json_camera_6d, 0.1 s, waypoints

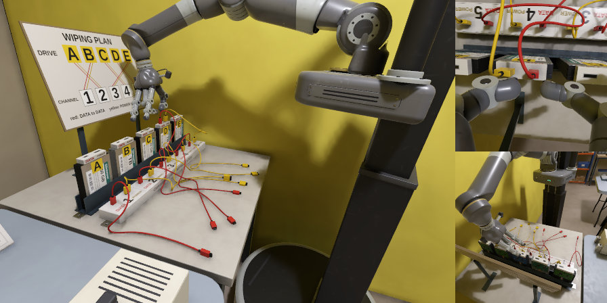R -290 -168 948, 18 90 39, -29 43 -86, 20, tips 0 -24 159, 30 125 157, 0 20 160, -30 124 157. Base. Camera 454, 8 -92 -39
{"arm": {"position": [-0.290, -0.168, 0.948], "rotation": [0.941, -0.042, -0.336, -0.287, 0.427, -0.857], "gripper": 0.020, "thumb": [0.000, -0.024, 0.159], "index": [0.030, 0.125, 0.157], "middle": [0.000, 0.020, 0.160], "ring": [-0.030, 0.124, 0.157]}, "base": [0.000, 0.000, 0.000]}

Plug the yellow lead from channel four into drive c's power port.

{"arm": {"position": [-0.273, -0.193, 0.934], "rotation": [0.940, -0.044, -0.337, -0.288, 0.425, -0.858], "gripper": 0.030, "thumb": [0.000, -0.028, 0.158], "index": [0.030, 0.123, 0.158], "middle": [0.000, 0.026, 0.160], "ring": [-0.030, 0.125, 0.157]}, "base": [0.000, 0.000, 0.000]}
